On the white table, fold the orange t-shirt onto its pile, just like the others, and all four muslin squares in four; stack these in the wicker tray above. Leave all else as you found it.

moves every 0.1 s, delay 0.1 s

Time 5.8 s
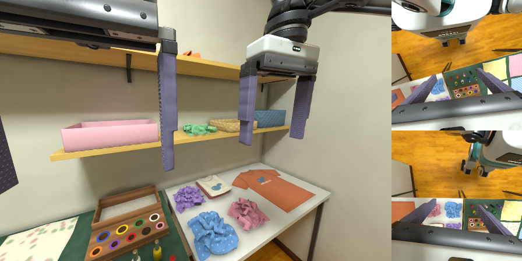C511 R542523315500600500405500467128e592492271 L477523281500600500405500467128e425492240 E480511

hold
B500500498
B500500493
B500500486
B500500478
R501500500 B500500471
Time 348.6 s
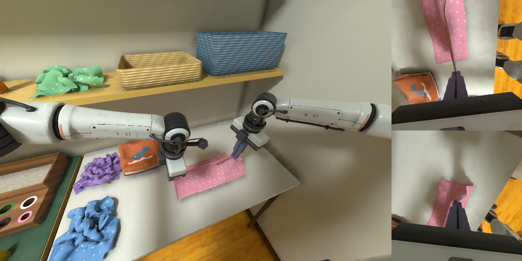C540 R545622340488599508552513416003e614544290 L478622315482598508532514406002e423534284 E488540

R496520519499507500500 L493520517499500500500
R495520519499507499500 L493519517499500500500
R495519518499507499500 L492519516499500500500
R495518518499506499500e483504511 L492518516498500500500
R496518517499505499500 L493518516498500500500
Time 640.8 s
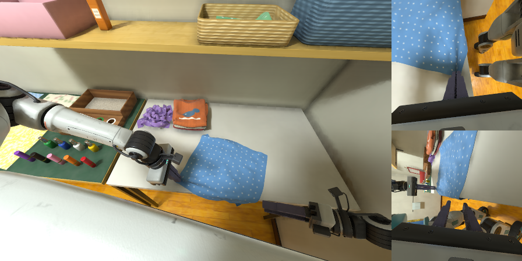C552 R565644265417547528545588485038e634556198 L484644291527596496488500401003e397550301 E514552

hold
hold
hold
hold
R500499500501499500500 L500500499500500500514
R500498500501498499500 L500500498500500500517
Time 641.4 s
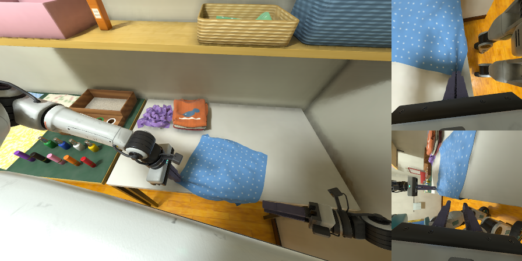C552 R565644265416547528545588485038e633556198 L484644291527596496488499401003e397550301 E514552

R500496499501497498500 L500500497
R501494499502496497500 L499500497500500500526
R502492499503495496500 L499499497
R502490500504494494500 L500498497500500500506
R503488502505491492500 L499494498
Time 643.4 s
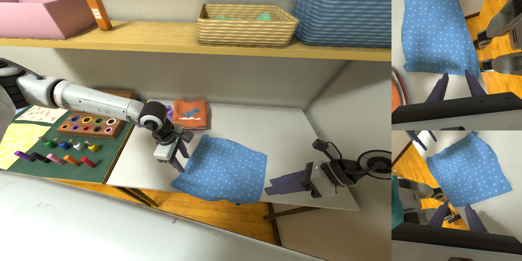C552 R569630278446584504570542558052e634554210 L490632302523597493473499404052e404542306 E514552

R498503504507488490500 L507501513500505500500e510499505
R498503504507488490500 L507502513501505500500
R497503503507488490500 L506502513501505501500
R498504503506488490500 L506502512501505501500
R497505503506489490500 L507503512501505501500
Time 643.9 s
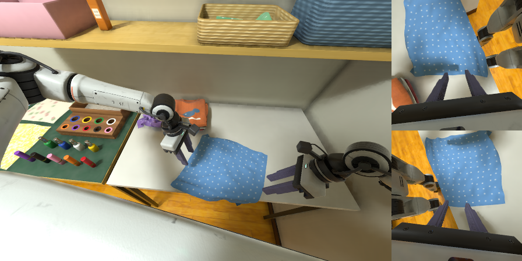C552 R568632281465593506559517579052e634555216 L495633311521597491463499407052e411541309 E514552

R496506502507489491500 L507504512500505501500
R497504502506491493500 L505504510500504501500
R498503501503494495500 L503503506
R499502501501497497500 L502501503501501500500
hold
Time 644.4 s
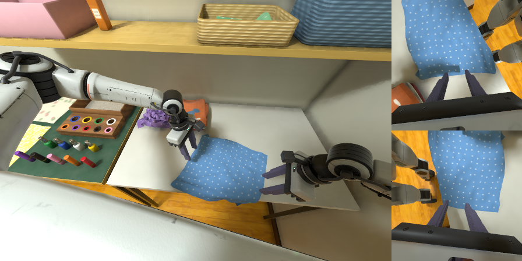C552 R567634282477597511546501589052e632558221 L498634316518598490456499410052e416542311 E514552

hold
hold
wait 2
R501500499
hold
hold
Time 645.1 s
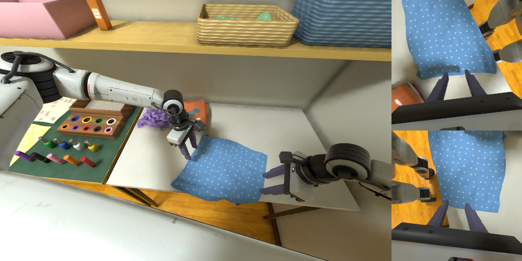C552 R567634282478597511545500589052e632558221 L498634316518598491455500411052e416542311 E514552

hold
R500506499 L500506499
R501512499 L501513499
R502517500 L502517499
R502518500 L501518499
R501517499 L501517499
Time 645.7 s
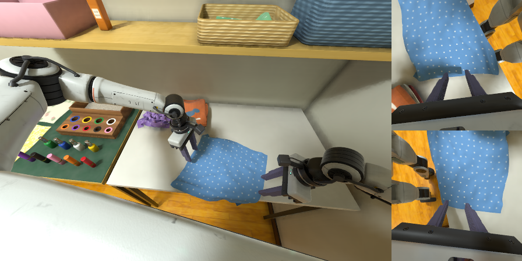C552 R567639282478597511545500589052e632559221 L498639316518598490455500411052e417545312 E514552

R501514499 L501513500
R501510500 L500510500
R500508500 L500508500
R500505500 L500505500
R500503500 L500503500
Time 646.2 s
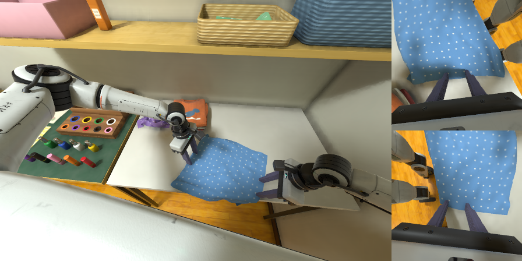C552 R568646282478597511545500589052e631562221 L499646316518598490455500411052e419549312 E514552

hold
hold
hold
R500503500500500500492 L500503500500500500492
hold
hold
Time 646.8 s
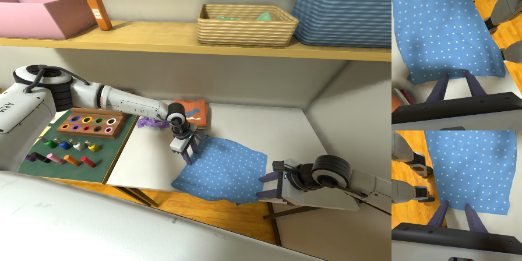C552 R568646282479597512545499589051e631562221 L499646316519598491455500411052e419549312 E514552

hold
hold
hold
R501503499499500501495 L499503500499500500495
hold
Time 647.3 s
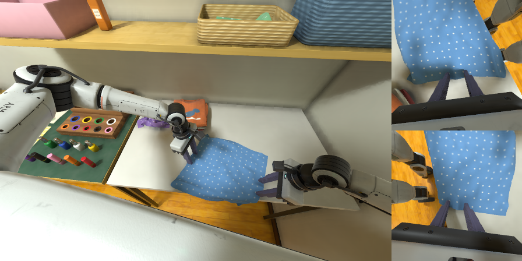C552 R568646282479597512545499589044e631562221 L499646316519598491455500411045e419549312 E514552

L499503500500500500500
hold
R500503499499500500494 L499503500500500500494
hold
hold
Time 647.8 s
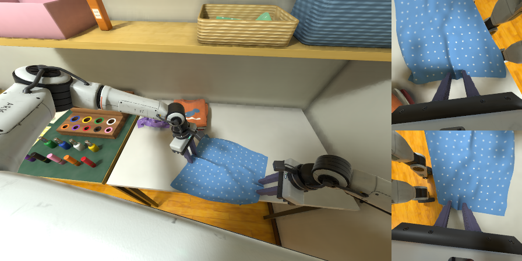C552 R568646282478597512545499590034e631562221 L499646316519598490455500411034e419549312 E514552

hold
R500503499499500500494 L499503500500500501494
hold
hold
hold
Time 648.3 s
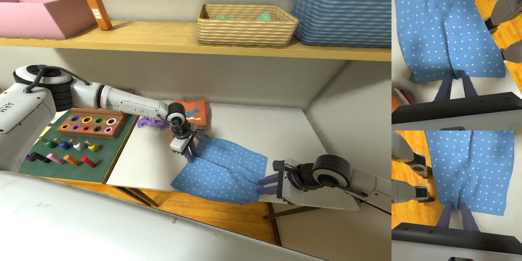C552 R568646282478597512544499590028e631562221 L499646316519598491455500411028e419549312 E514552

R500503499499500500494 L499503500500500500494
hold
hold
hold
R500503498499500500494 L499503500499500500494
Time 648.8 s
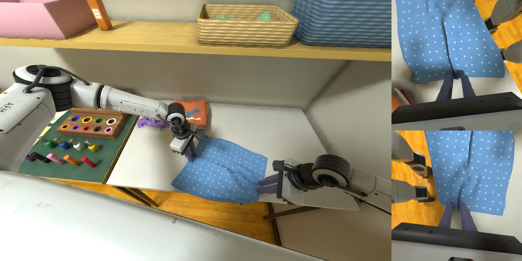C552 R568646282479597512544499590022e631562221 L499646316519598491455500411022e419549312 E514552

hold
hold
hold
R500503499499500501494 L499503499500500500494
hold
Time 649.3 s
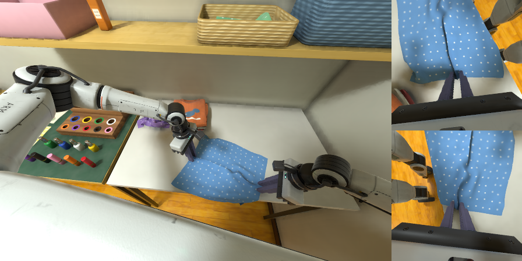C552 R568646282479597512544499590016e631562221 L499646316519598490455500411017e419549312 E514552

hold
hold
R500503498499501500497 L499503500500500501496
hold
L499503499500500500503
hold
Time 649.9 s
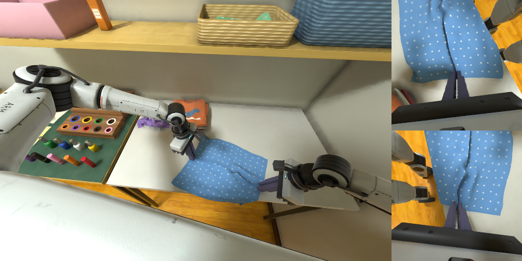C552 R568646282478597512545500589006e631562221 L499646316519598491455500411005e419549312 E514552

R500503499500500500495 L499503499499500500495
hold
R501503499499500500500
L499503500500500501500
hold
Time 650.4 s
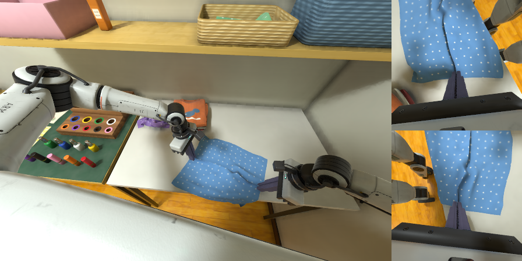C552 R568646282478597512545499589003e631562221 L499646316519598490455500411003e419549312 E514552

hold
hold
hold
hold
R501498500 L499497500
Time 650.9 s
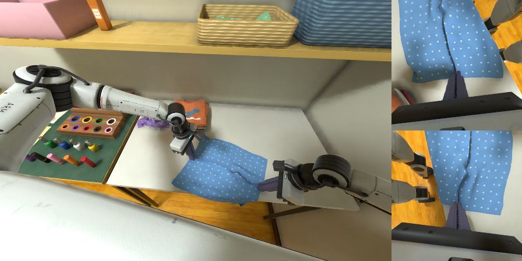C552 R568646282478597511545500589003e631562221 L499646316519598491455500411003e419549312 E514552

R501492500500499500500 L499491500499499500500e497492500
R500483502500498500500 L499483500499498499500
R500477503 L499477500500498499500
R500476504500498500500 L499475501
R501475506500498500500 L498475502499498500500
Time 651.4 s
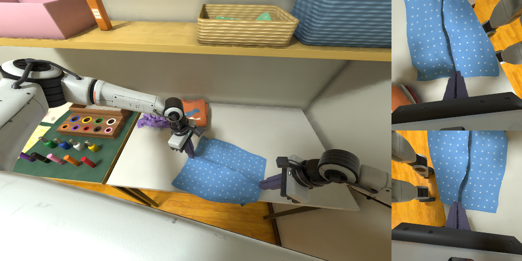C552 R568641282478597511543500590003e632560221 L498641316520598490457500410003e416545311 E514552

R501474508501497500500 L498474502500497499500
R501472511502495500500 L497472502501496498500
R501470514502495500500 L496471504502495498500
R501470518502494501500 L496470505502494498500
R501471520503494501500 L495470504501494498500e487483493
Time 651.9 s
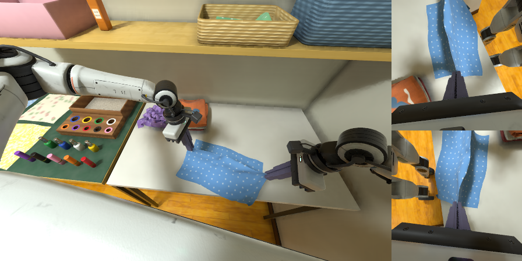C552 R568624288477597512537497593003e633555223 L497624317523597494463503407003e410538309 E514552

R502472521503494500500 L495471505501494498500e488486493
R502475522503494500500 L496475506502494498500e489489493
R501478523503495500500e497493515 L497479506503495499500
R502481524504495500500e496492515 L497482508504495499500
R502483524505494500500 L497483509504495498500
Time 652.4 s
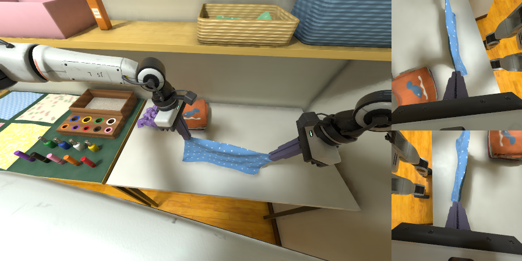C552 R569609300475596514526492596003e631552230 L495609320527596500474507404003e404530305 E514552

R501485525506494500500 L498485511504495498500
R501486527506495499500 L499486513505494499500
R501488528505495499500 L499487514505494499500
R501489527505495500500 L498490514504495499500
R500492522504496500500 L499493512504496499500
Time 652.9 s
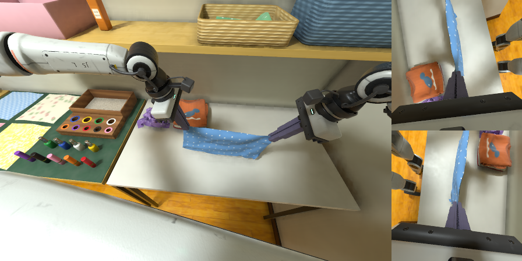C552 R570601314474594520516483597003e629550239 L494601327529595511484516403003e401527303 E514552

R500496516503497499500 L500496508503497499500
R500498508 L500498504
R501499502501500500500
R500500500
hold
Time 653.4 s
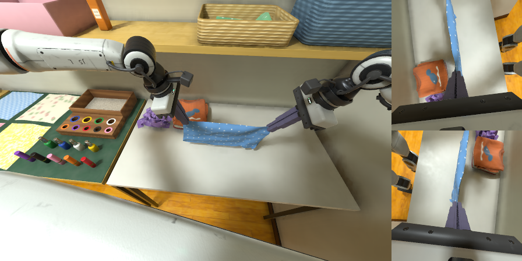C552 R570599321473594523511479597003e627550242 L493599330530594516489520403003e400527303 E514552

hold
hold
hold
hold
hold
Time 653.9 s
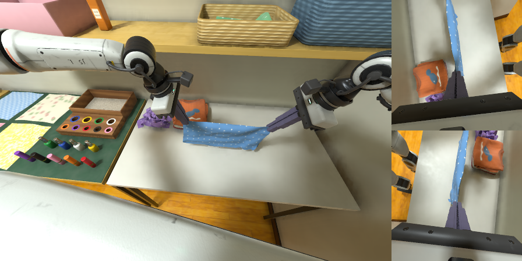C552 R570599321473593523511479597003e627550242 L493599330530594516489520403003e400527303 E514552

hold
hold
hold
hold
hold
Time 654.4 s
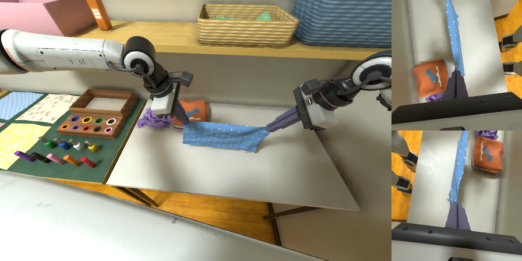C552 R570599321473593523511479597003e627550242 L493599330530594516489520403003e400527303 E514552

hold
hold
hold
hold
hold
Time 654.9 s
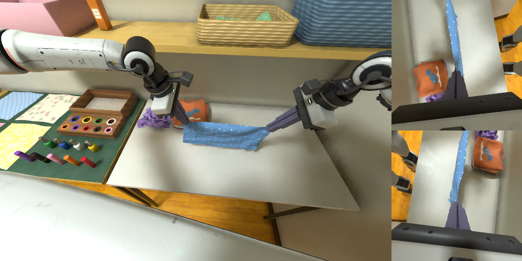C552 R570599321473593523511479597003e627550242 L493599330530594516489520403003e400527303 E514552

hold
hold
hold
hold
hold
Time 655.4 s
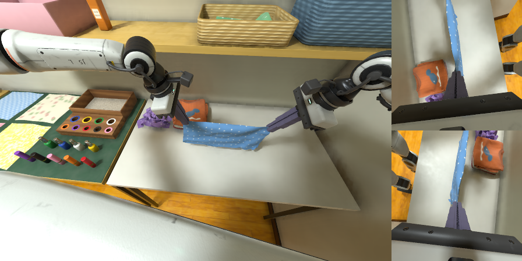C552 R570599321473593523511479597003e627550242 L493599330530594516488520403003e400527303 E514552

hold
hold
hold
hold
R501501510502500500500 L501501510502500500500
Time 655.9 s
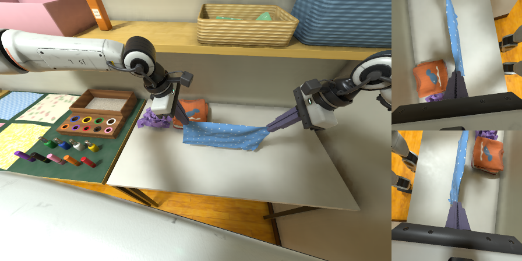C552 R570599321473593523511479597003e627550242 L493599330530594516489520403003e400527303 E514552

R502502521504500500500 L502502521504500500500
R503505526506500499500 L503505526506500499500
R503508527508500499500 L503508526508500499500
R502510519508500499500 L502510518508500499500
R501513509506500499500 L501513509506500499500
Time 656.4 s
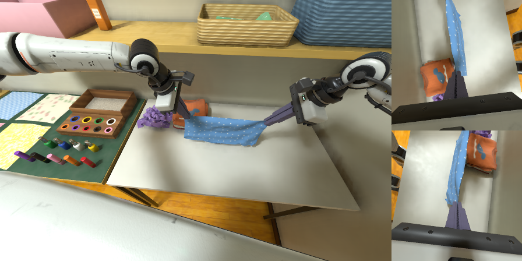C552 R572601332474592531511471595003e625552246 L495601341530592524488528405003e402529304 E514552

R500518497504500500500 L499518498
R499521488 L499521488
R498518482500500500500 L499518482
R498514480498500500500 L498514480499499500500e498502499
R498510477497500500500 L497510477498499500500
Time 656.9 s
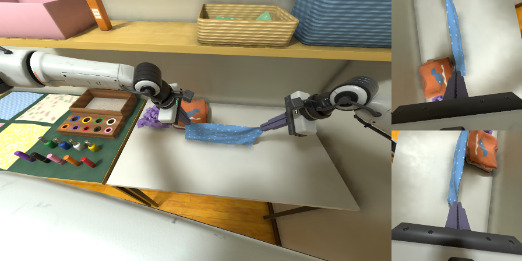C552 R571610329475590536511465593003e626556240 L494610338531591529489533406003e401533304 E514552

R497508475 L497508475498500500500
R498510474498500501500 L497509474498500500500
R498511475497500501500 L497510475497500500500
R497512477 L497512477
R497513478498500500500 L498514478498500501500
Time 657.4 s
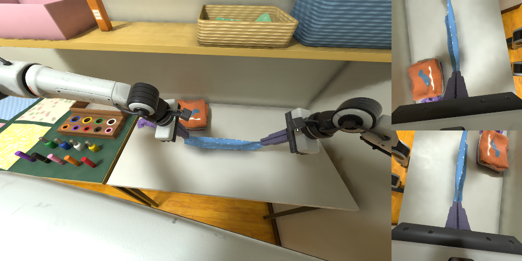C552 R570617316474591533511469595003e630557232 L493616325531592525489530405003e399536303 E514552

R498515479498500500500 L498515479498500501500
R498516480498499500500 L498516479498500500500
R498517481498500500500 L498516481498500500500e501506501
R498518482498500500500 L498517482498500500500
R498519482498500500500 L498519482498501500500
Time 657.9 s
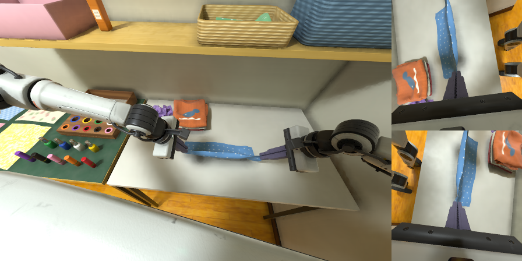C552 R568625305474592529511473596003e632558225 L491625313530593522489526404003e399540303 E514552

R498520483498500501500e502500491 L498520483498500500500
R498520484498500501500 L498520484498500500500
R499520484498500500500 L499520484498500500500
R498521484498500500500 L499521484498500500500
R499520486498500500500 L498520485498500500500
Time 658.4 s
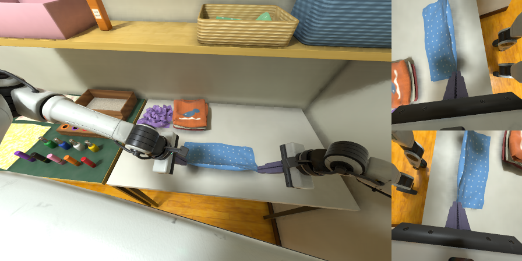C552 R567636295473593526511476596003e632559220 L490635304530593519489523403003e400547303 E514552

R499516489498500500500 L498516489
R499511492 L499511492499500500500
R500506497 L500506496
R500502499
hold
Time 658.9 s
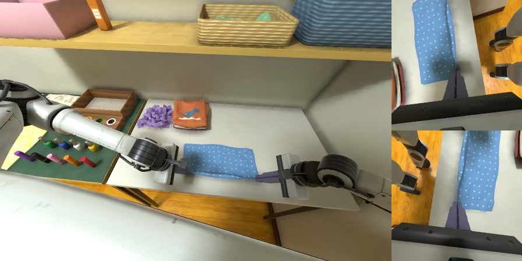C552 R567643290473593524511479597003e632561219 L490643299530594516489521403003e401552303 E514552

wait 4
R500499501
hold
hold
hold
R500501499501500500514 L500500499501500500514
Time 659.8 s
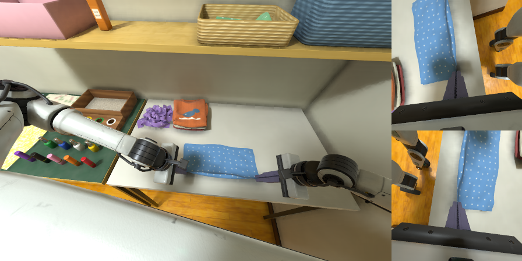C552 R567643290473593524511479597003e632561219 L490643299530594516489521403003e401552303 E514552

R499501498502500500511 L500500498502500500511
R499500497 L500501497502500500500
R499500497502499500500 L500501497
R499499496501500500500 L500499496e501497502
R500496495498500500500 L500496495499500500500
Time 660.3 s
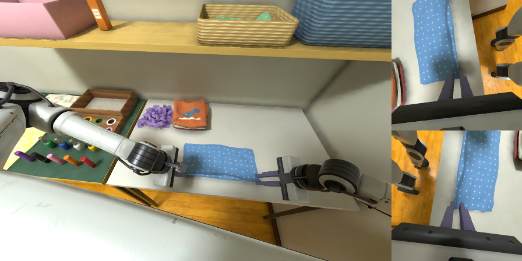C552 R566643289473593526511476596014e632561217 L490643297530593519489523403014e401553303 E514552

R500493493497500500500 L500492493497500501500
R499490492496500500500 L499490492496500501500
R498487492495500500500 L500487492495500500500
R498485492494500501508 L500485492494500500508
R497484493493500501500 L502484492494500501500
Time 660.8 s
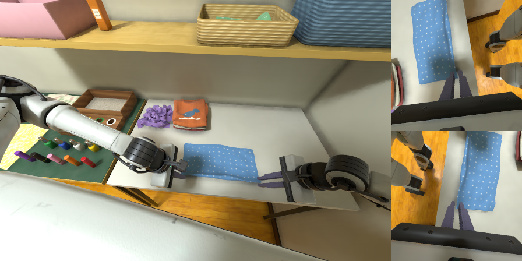C552 R566638285473594520511483598014e633559217 L490638293530595512489516402014e401550304 E514552

R496485494493501501500 L503484494494499501500
R496488499494505500500 L503488497495495501500
R497491504495510499508 L504492499497490501516
R497493509496513498500 L506494500498488500500
R497494513496515498500 L506494500498487500500
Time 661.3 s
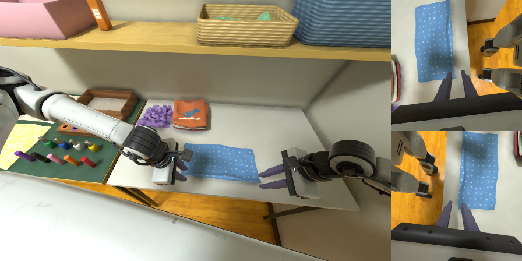C552 R564631284474596512519493598030e632558221 L491631291527596507496508400030e403546305 E514552

R497494517496515498500 L506494500498486500500e512498506
R497494520496514498508 L508494500499487500508e514500507
R497495523496514498500 L508495500499487501500e515501508
R497495525497515498500e490501527 L509496499498487501500e516503506
R496495525497515498500 L510495500499487500500e516502507
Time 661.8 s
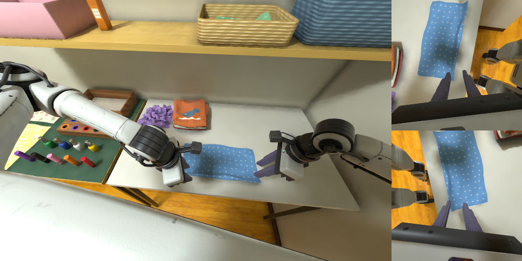C552 R562628294480597511546499589038e628561233 L495628291525596510522505403038e409546308 E514552

R496496526497514498508 L509496500499486500508e516504506
R495497526496514498500 L510496500499486500500e517504506
R495497525496515498500 L510497499499487501500
R494497524497515498500 L511498499499487501500
R494498522497514498508 L511498499498487500508
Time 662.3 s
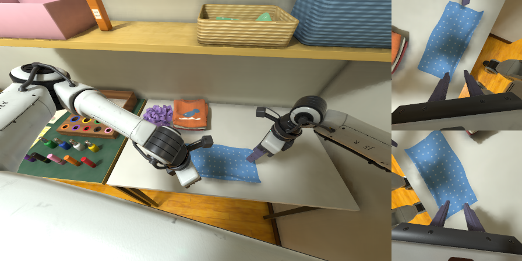C552 R560626308487599508569503572046e621561248 L500626291520597514546503411046e419548312 E514552

R493498519497514498500 L511498499498487500500
R492498516497514498500 L511499500499487500500
R491499513497514498500 L511500500499486500500
R490500510497514498509 L511500499499486500509
R488501509497514498500 L512501499499486501500
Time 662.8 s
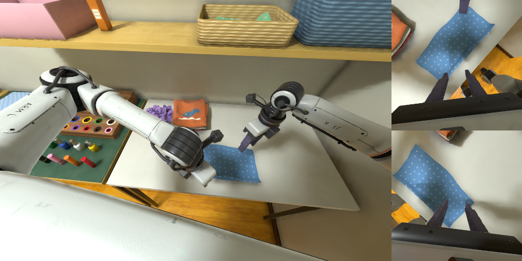C552 R555625319492600503588505548062e611561259 L507625290515597516570501428062e429551314 E514552

R486501508497513498500 L513501500498485501500
R484502507497513498500 L513501501498485500500e520502501
R483503507497513498510 L513501501499485500510
R482503507497513498500 L514502501499485500500
R481503507497513498500 L516503501498485500500
